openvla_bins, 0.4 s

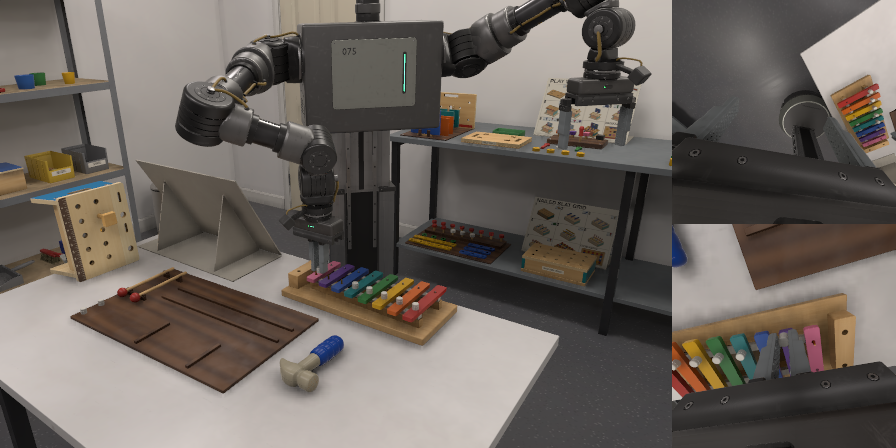R -38 98 1244, 2 93 36, -81 -19 56, 13. L 504 -164 1061, 3 93 36, -99 7 -12, 110. Base. Camera 643, -3 -93 -36

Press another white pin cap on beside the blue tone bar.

158 137 134 128 128 128 0 128 128 128 128 128 128 255 128 128 128
